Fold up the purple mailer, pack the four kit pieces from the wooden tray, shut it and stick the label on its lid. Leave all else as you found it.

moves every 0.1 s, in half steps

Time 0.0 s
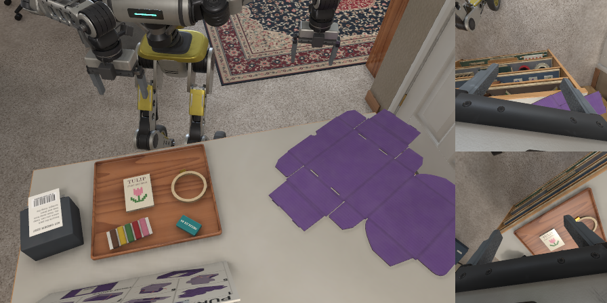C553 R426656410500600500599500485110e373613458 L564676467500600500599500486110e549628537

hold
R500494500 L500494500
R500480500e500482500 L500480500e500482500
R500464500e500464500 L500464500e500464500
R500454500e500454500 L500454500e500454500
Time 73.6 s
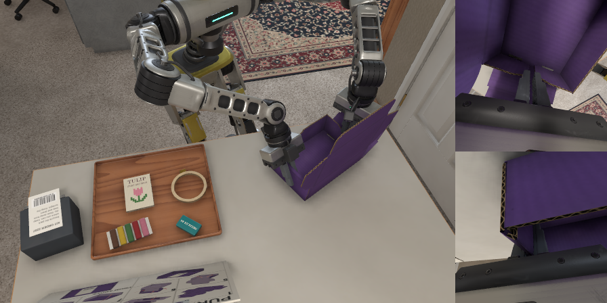C553 R540700366533584456580500560009e459622382 L582691404500600499430501572007e585620474

R500502497500500500500 L504528499503500500503
L504528499503500500503
L506528501500500500503
L506528501500500500503
L506528501503500500503
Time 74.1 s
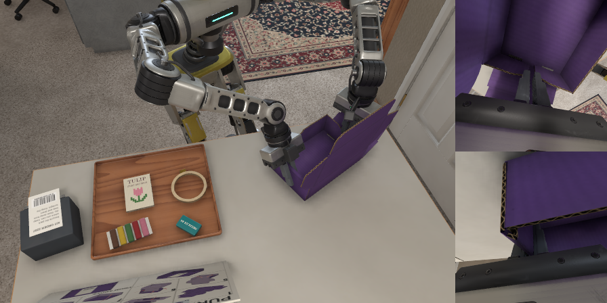C553 R540700366532584456580500560009e459622382 L582691404500600499430501572007e585620474

L506528501503500500503e497504492
L504528499502500499503e498504494
L504528499502500499503
L504528499502500499503
L504528499503500500503
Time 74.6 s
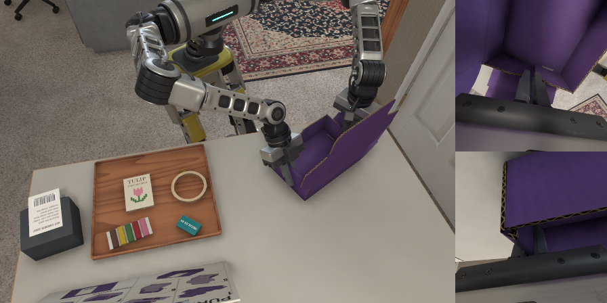C553 R540700366532584456580500560009e459622382 L582691404500600499430501572007e585619474

L504528499501500502503
L504528499500500500503
L506528501502500499503
L506528501502500499503
L504528499502500499503
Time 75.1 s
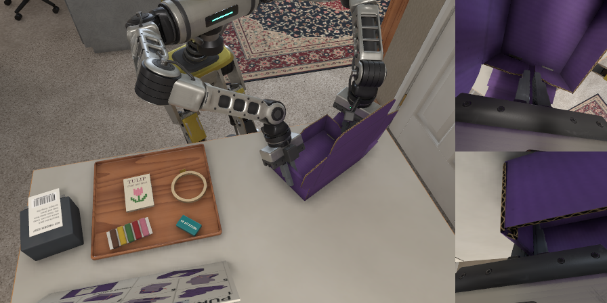C553 R540700366532584456580500560009e459622382 L582691404500600499430501572007e585619474

L504528499501500502503
L504528499501500502503
L506528501502500499503
L506528501502500499503
R500506497502500499508 L504528499502500499503
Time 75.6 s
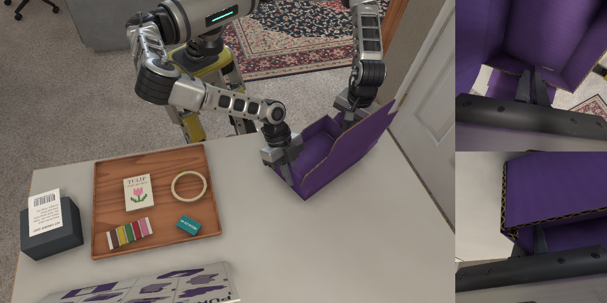C553 R540700366532584456580500560009e459622382 L582691404500600499430501572007e585619474

R501512494 L504528499501500502503
R501520494 L504528499501500502503
R501526494 L504528499503500500503
R501532494 L506528501503500500503
R499538496501500502508 L504528499503500500503
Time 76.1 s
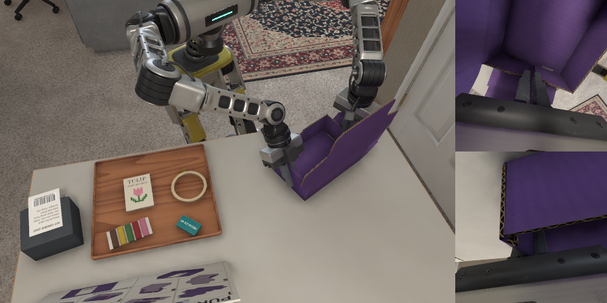C553 R540701366533583456580500560010e459622382 L582691404500600499430501571007e585620474

R499540496 L504528499503502500503
R499540496 L504528499503502500503
R499542496 L504528499503500500503
R499540496 L504528499503500500503
R499540496500500500500 L504528499503500500503
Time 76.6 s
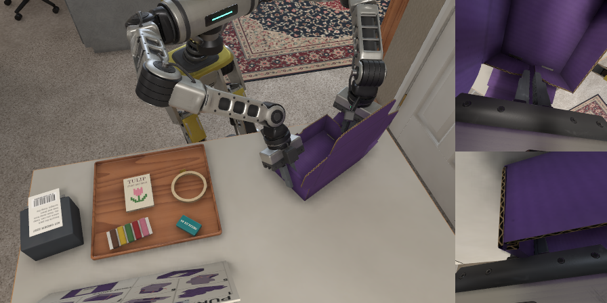C553 R540702366533584456580500560010e459623382 L583691404500600499430501571007e585620474

L504528499503500500503
L504528499503500500503
L504528499503500500503
L504528499503500500503
R499542496498500501500 L504528499503500500503
R499546496 L504528499503502500503
R498548494497500502516 L504528499503502500503
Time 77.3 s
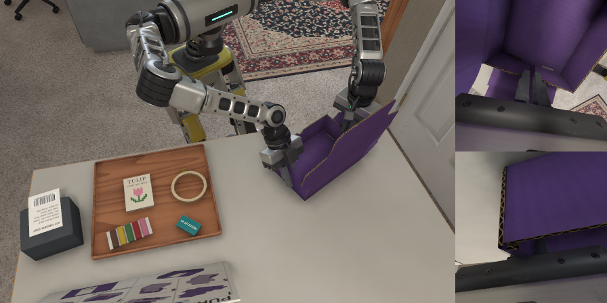C553 R540702366532584457580500560010e459624382 L583691404501600499430502572007e585620474

R498548494495500504500 L504528499503500500503
R497548492494500505500 L504528499504500502503
R496546491492500506500 L504528499504500502503
R497544490489500506500 L504528499503500500503
R497544490 L504528499503500500503
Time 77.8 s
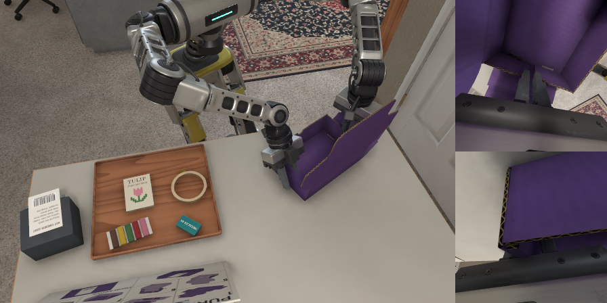C553 R540703366528585455580505560026e461623383 L583691404501600499430502571007e585620474

R500538493493500498500 L503528498503500500503
R502530493496500495500 L503528498503500500503
R504518495498500491500 L504528499501502502503
R504508495500500490500 L504528499501502502503
R505504496498500491500 L503528500503500500503
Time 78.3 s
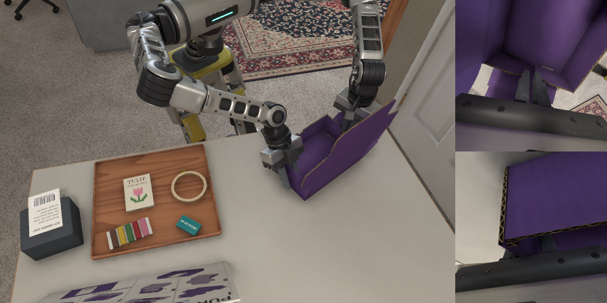C553 R540702366531585457580500560026e459623382 L583691404500600499430501572007e585620474

L503528500503500500503
L503528500503500500503
R502508496499500498500 L503528500503500500503
L503528500503500500503
L503528500501500502503
L503528500501502502503
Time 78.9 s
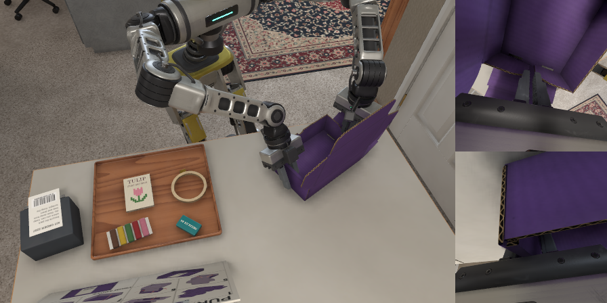C553 R540702366533584456580500559026e459623382 L583691404500600499430501571007e585620474

L503528500503502500503
L503528500503500500503
L503528500502500499503
L503528500502500499503
L503528500503500500503
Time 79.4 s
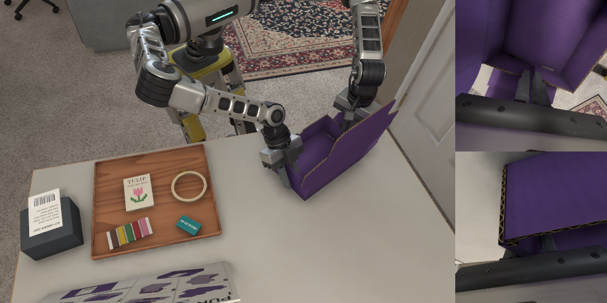C553 R540702366533584456580500559026e459623382 L583691404501600499430501571007e585619474

L503528500501500502503
L503528500501500502503
R500510497 L503524500503500500503
R500514497 L503508500503500500503
R500518497 L504486502502502499503
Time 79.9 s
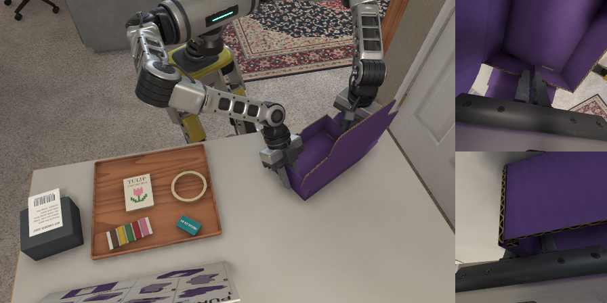C553 R540702366533584456580500559026e459623382 L583690404500600499430501571009e585619474

L509456506502512496500
L515430506500524490496
L522436509498544484500
L527452512497560477540
L532464516499568473540e505466534
